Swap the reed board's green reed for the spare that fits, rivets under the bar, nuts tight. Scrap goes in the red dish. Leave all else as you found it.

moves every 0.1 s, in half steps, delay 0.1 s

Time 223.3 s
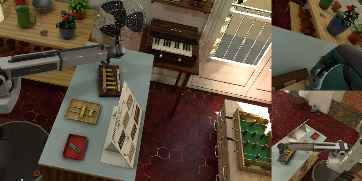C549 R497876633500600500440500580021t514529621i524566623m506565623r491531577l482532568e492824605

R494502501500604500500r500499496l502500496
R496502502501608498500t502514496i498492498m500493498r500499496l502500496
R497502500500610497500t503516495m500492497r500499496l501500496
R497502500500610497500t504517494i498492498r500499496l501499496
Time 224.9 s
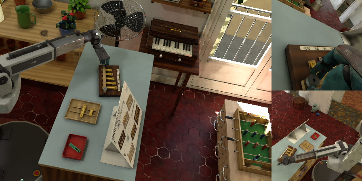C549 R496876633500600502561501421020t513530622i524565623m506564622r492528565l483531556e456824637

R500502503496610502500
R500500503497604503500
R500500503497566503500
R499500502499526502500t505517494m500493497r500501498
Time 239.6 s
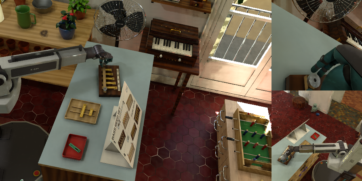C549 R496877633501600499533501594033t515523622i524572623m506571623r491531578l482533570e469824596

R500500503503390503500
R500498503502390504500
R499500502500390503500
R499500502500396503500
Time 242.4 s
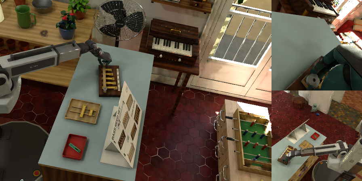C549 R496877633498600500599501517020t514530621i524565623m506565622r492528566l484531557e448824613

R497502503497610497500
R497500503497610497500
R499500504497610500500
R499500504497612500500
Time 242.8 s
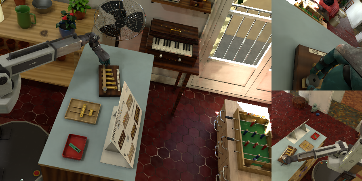C549 R496877633500600501582501442020t515530621i524565623m506565622r492528565l484531557e453825633

R500500503497612500500
R500500503497610500500
R500500503496602502500
R499500502497566503500
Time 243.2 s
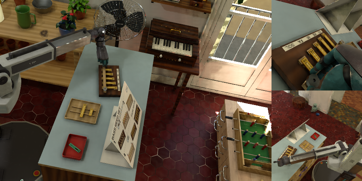C549 R496877633501600501516501401020t514530621i524565623m506565622r492528565l484531557e469825646

R499500502499526502500
Rt505517494r500501498
hold
Rt503513496i498492498m499494498
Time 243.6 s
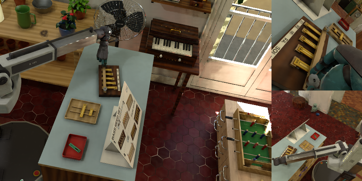C549 R496876633500600500497500400020t515530621i524565623m506564622r492528565l484531557e473825646

Rt500504499i499497500m500498500r500499500l500500501
R499500502500498500500t499500500i500501500m500501500l500500501
R499500502500492500500t499500500l501500500
R499502502500480500500t500500499i500501500m500501500l501500500
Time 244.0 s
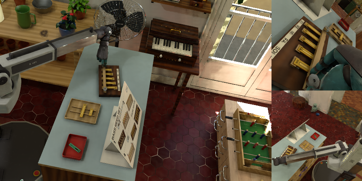C549 R496876633500600500498500400023t514528622i524566623m506565623r493528565l484531557e472825646

R497502503500446500500t500499500m500501500
R496502502500412500500t500497500i500503500m500503500
R494500501500394500500t500496500i500504500m501505500
R497500500500390500500
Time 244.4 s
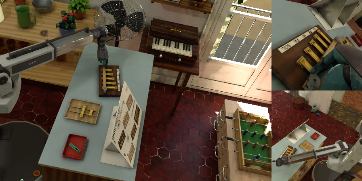C549 R496877633499600500542500409027t514526622i524568624m506568623r493527565l484531557e459825640

R499500502501390498500t500499500i500503499m500502500r500500503l500499504
R497502500501390498500r499502507l499500508
R496502502501390498500t501500500l499500506
R496500502501390498500r499501504l499501509
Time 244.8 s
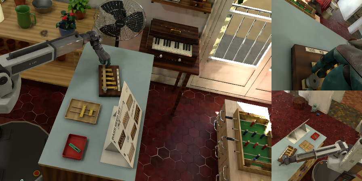C549 R496877633498600499594501466033t514524622i524572623m506571623r492528571l483531562e448825622

R497500500504390498500r500501503
R497500500503390500500r500501503l500501505
R500500500503390500500m500501500r500501502l500502504
R500500500503390500500r500501502l500501502
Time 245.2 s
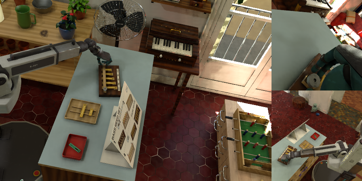C549 R496877633499600498590502543033t515524622i524572623m506571623r492530576l482531568e452824604

R500500500504390501500l500501502
R500500503504390501500
R500500503504390501500
R500500503503390503500
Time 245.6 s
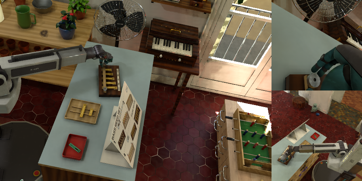C549 R496877633501600498533501594033t515524622i524572623m506572623r492531578l482532570e469824596

R500500503502390504500
R499500504502390504500
R497500503500390503500
R499498502500396503500
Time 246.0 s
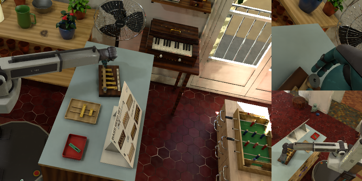C549 R497877633501600500456501590033t515524622i524572623m506572623r492531578l482532570e489825603

R500498503500434503500
R499500504500474503500
hold
hold
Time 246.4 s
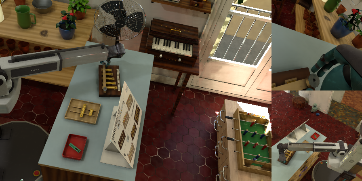C549 R497876633500600500425500566033t515524622i524572623m506572623r492531578l482532570e495825608

R499502502t500501500m500499500
Rt500504500i500497500m500495500
R497502500500502500500t500508500i500493500m500492500
R497502500498504499500t500509500i500491500m500495500
R499502502498508499500t500498500i500497500m500495500
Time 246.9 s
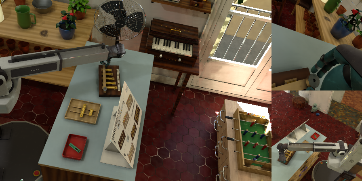C549 R497876633500600500426500567024t515528622i524567623m506567623r492531578l482532570e495825608

R497502503500512500500t500502499i499500500m500498499
R499502502500522500500t501509497i499497499m500495498r500500497l501500499
R499502502500538500500t502517495i499494499m500493497r500499496l501499496
R497502500500568500500t502513497i499495499m500494498r500499496l502499496
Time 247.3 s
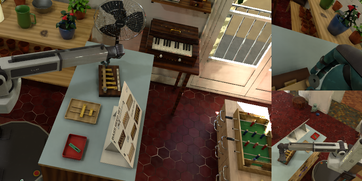C549 R497876633500600500435500576022t515529621i524566623m506566623r492531577l482532569e492825605

R496502502500596500500i499494499m499493498r500499496l502499496
R496502502500610497500t502513496i499493499r500499496l501499496
R497502500500612497500t503516494i499493498m499492497r500499496l501499496
R497502500500612497500t503518494i499492498m500492497r500499496l501499496
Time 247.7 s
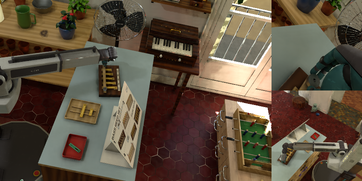C549 R497877633499600499497501600020t514530622i524565623m506565623r492530572l483531563e474824596

R496502502500612497500t504517494r500499496l501500497
R496500502500610497500r500499496l500500497
R497500503500608497500m500491497r500499496
R497502503498606496500i498492498r500500496l500501498
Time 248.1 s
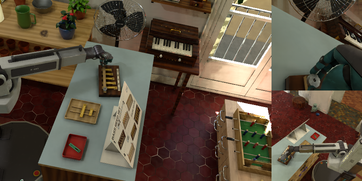C549 R496877633499600500569501572020t513531621i524565623m506565623r492528568l484530559e455824601

R497502503497606497500
R497502503497610497500
R499502502497612497500t508516495m499490496r499500497
R499500502497614497500
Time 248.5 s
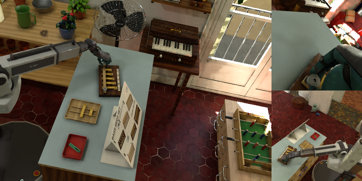C549 R496877633499600501600501503020t510531621i524565623m507566623r492529565l483531557e448825617

R499500502497614497500t511516495m499489496
R498500506496614499500t512516494i498491498m500493497
R498500509497610500500t514516494m500496498
R501500508497576500500
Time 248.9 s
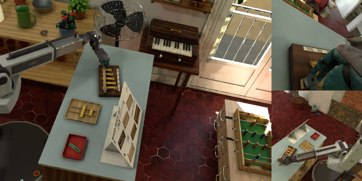C549 R496877632500600501571501430018t510531621i524565623m506562622r492528564l483531557e455825636

R501500506497534500500
R502500504
hold
R500500503499502502500
